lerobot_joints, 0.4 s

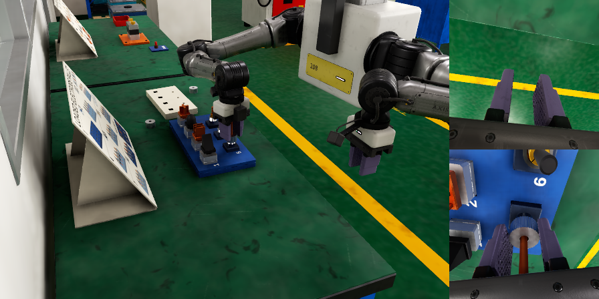R joints 75 18 -80 109 78 -99 168, 433 1 76, 0 0 -100, -98 -18 0, 33. L joints 98 89 -91 136 96 -95 39, 321 390 150, 0 0 -100, -14 -99 0, 27. Torso joints 270. Base. Camera 951 906 630, -42 -76 -51, -88 48 0
{"right_j1.pos": 75.4, "right_j2.pos": 18.0, "right_j3.pos": -79.9, "right_j4.pos": 109.1, "right_j5.pos": 78.4, "right_j6.pos": -99.3, "right_j7.pos": 168.2, "right_grip.pos": 35, "left_j1.pos": 98.1, "left_j2.pos": 88.6, "left_j3.pos": -90.9, "left_j4.pos": 135.8, "left_j5.pos": 95.6, "left_j6.pos": -94.9, "left_j7.pos": 39.5, "left_grip.pos": 28, "t1.pos": 269.8, "forward.pos": 0.0, "left.pos": 0.0, "turn_left.pos": 0.0}

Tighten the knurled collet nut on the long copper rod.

{"right_j1.pos": 75.4, "right_j2.pos": 18.0, "right_j3.pos": -79.9, "right_j4.pos": 109.1, "right_j5.pos": 78.4, "right_j6.pos": -99.3, "right_j7.pos": 168.2, "right_grip.pos": 47, "left_j1.pos": 98.1, "left_j2.pos": 88.6, "left_j3.pos": -90.9, "left_j4.pos": 135.8, "left_j5.pos": 95.6, "left_j6.pos": -94.9, "left_j7.pos": 39.5, "left_grip.pos": 28, "t1.pos": 269.7, "forward.pos": 0.0, "left.pos": 0.0, "turn_left.pos": 0.0}
